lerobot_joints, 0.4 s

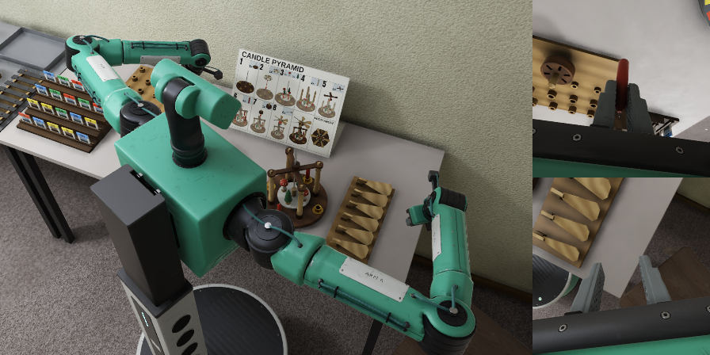R joints 100 79 -110 113 -80 59 -29, 526 -380 215, 21 35 -91, 85 -52 0, 40. L joints 78 84 -93 111 72 -95 -31, 423 565 162, -19 33 -93, -86 -50 0, 12. Torso joints 678. Base. Camera -389 -718 1473, 44 46 -77, 72 -70 -1
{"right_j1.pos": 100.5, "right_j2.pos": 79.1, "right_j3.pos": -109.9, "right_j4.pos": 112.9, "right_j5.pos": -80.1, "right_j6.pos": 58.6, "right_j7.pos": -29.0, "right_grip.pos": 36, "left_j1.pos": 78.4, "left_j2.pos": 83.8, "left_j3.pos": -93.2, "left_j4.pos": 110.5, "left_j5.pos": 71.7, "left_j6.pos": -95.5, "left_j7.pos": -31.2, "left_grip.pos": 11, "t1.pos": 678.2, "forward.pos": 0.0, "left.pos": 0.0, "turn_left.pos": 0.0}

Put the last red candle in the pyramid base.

{"right_j1.pos": 100.5, "right_j2.pos": 79.1, "right_j3.pos": -109.9, "right_j4.pos": 112.9, "right_j5.pos": -80.0, "right_j6.pos": 58.7, "right_j7.pos": -29.0, "right_grip.pos": 36, "left_j1.pos": 82.9, "left_j2.pos": 74.3, "left_j3.pos": -94.7, "left_j4.pos": 115.8, "left_j5.pos": 76.6, "left_j6.pos": -101.6, "left_j7.pos": -17.6, "left_grip.pos": 0, "t1.pos": 677.2, "forward.pos": 0.0, "left.pos": 0.0, "turn_left.pos": 0.0}
